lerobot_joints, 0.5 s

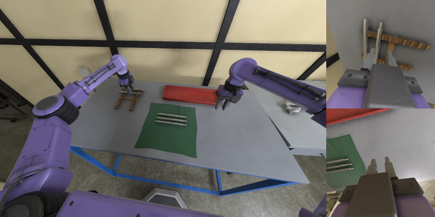R joints 116 44 69 88 -37 -107 76, 552 -233 112, 0 0 -100, -2 -100 0, 26. L joints 94 37 91 57 -61 -100 -41, 682 313 65, 19 -1 -98, -98 3 -19, 34. Torso joints 733. Base. Head 8 48. Camera 128 11 529, 66 9 -74, 14 -99 0
{"right_j1.pos": 115.9, "right_j2.pos": 44.4, "right_j3.pos": 69.2, "right_j4.pos": 88.3, "right_j5.pos": -37.4, "right_j6.pos": -107.4, "right_j7.pos": 75.6, "right_grip.pos": 28, "left_j1.pos": 93.7, "left_j2.pos": 37.3, "left_j3.pos": 90.5, "left_j4.pos": 56.9, "left_j5.pos": -61.3, "left_j6.pos": -100.5, "left_j7.pos": -40.9, "left_grip.pos": 36, "t1.pos": 732.6, "forward.pos": 0.0, "left.pos": 0.0, "turn_left.pos": 0.0, "pan.pos": 7.9, "tilt.pos": 48.0}

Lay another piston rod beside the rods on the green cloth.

{"right_j1.pos": 115.8, "right_j2.pos": 44.3, "right_j3.pos": 69.2, "right_j4.pos": 88.3, "right_j5.pos": -37.4, "right_j6.pos": -107.4, "right_j7.pos": 75.6, "right_grip.pos": 28, "left_j1.pos": 93.4, "left_j2.pos": 37.3, "left_j3.pos": 90.8, "left_j4.pos": 54.4, "left_j5.pos": -62.3, "left_j6.pos": -99.0, "left_j7.pos": -44.1, "left_grip.pos": 36, "t1.pos": 732.7, "forward.pos": 0.0, "left.pos": 0.0, "turn_left.pos": 0.0, "pan.pos": 7.9, "tilt.pos": 47.9}
